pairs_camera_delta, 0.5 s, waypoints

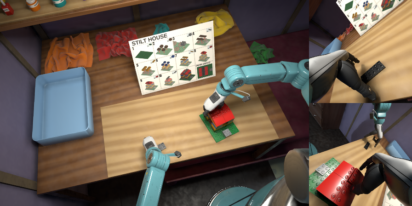R 267 37 1042, 22 39 90, -87 49 0, 38, tips 14 10 124, 15 82 125, 6 44 69. L -10 214 1042, 7 46 89, 47 77 -43, 71, tips 15 12 123, 15 -104 124, 6 -44 74. Base. Camera 1851, -7 -46 -89

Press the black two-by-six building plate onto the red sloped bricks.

R: position x=+7 y=-4 z=+0 grip=-1 thumb thumb_x=+0 thumb_y=+0 thumb_z=+0 index index_x=+0 index_y=+0 index_z=+0 middle middle_x=+0 middle_y=+0 middle_z=+5 | L: grip=-1 thumb thumb_x=+0 thumb_y=+0 thumb_z=+0 index index_x=+0 index_y=-1 index_z=+0 middle middle_x=+0 middle_y=+0 middle_z=+0 | base forward=+0 left=+0 turn_left=+0.0
